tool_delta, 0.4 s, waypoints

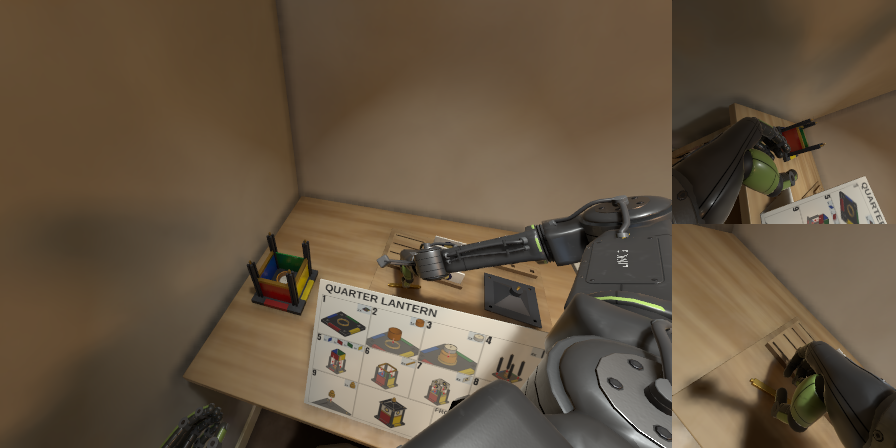R 202 626 462, -1 100 1, 9 -1 100, 8, tips 18 31 107, 18 63 108, 7 43 74, -10 41 66, -21 39 59. L -204 527 95, 62 -8 78, 75 -26 -61, 26, tips 15 -27 124, 21 -67 125, 4 -67 126, -12 -68 122, -27 -70 109. Base. Camera 679, 0 66 75, 100 0 0

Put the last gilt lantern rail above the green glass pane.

R501496549500499499500t500499500i500500500m500500500r500500499l500500500 L500500500500500500499t500500500i500500500m500500500r500501500l500500500 B500500500
